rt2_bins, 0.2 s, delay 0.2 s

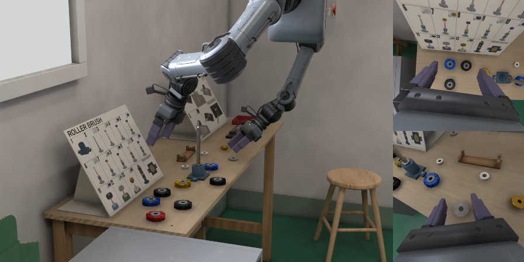R 299 -249 57, 64 43 -64, 56 -83 0, 58. L 398 279 222, 43 -4 -90, -9 -100 0, 94. Base. Camera -328 1934 709, 33 -91 -25, -94 -34 0

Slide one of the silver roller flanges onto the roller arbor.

0 128 128 118 128 128 128 99 128 128 128 128 128 128 0 128 128 128
